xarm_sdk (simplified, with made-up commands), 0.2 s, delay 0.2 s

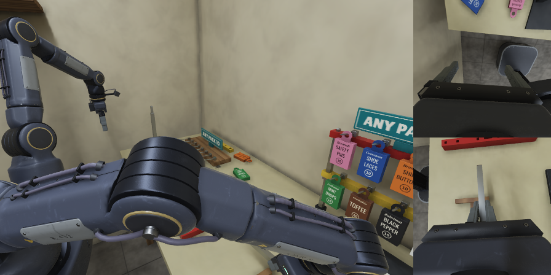R 556 -388 92, -1 59 -81, 100 0 -1, 14. L 290 508 224, 0 0 -100, 0 -100 0, 110. Base. Camera 246 -620 559, 45 81 -38, 87 -49 -2
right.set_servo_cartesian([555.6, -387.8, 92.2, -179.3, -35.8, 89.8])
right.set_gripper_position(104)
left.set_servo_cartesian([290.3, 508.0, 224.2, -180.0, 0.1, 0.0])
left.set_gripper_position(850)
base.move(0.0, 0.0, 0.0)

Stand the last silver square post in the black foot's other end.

right.set_servo_cartesian([558.5, -305.8, 125.8, -178.4, -18.9, 91.5])
right.set_gripper_position(0)
left.set_servo_cartesian([290.4, 508.6, 223.8, -180.0, 0.1, 0.0])
base.move(-0.2, -0.1, 0.0)
